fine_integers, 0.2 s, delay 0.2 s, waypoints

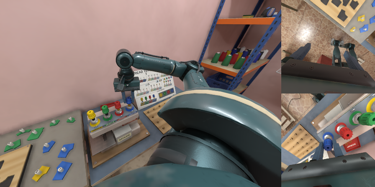R 360 -312 1023, 0 -1 -100, 69 72 0, 29. L 323 329 1112, 0 0 -100, 0 -100 0, 110. Base. Head -51 37. Camera 84 -68 1340, 50 -62 -60, -78 -63 0
36004,-31174,102302,11664,29144,-99,2906,32319,32919,111171,-31411,-5,-9,11000,0,0,0,-8898,6467

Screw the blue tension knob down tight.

35981,-31091,102398,18368,25476,-108,0,32312,32949,111175,-31413,-7,-13,11000,42,59,8,-8875,6469
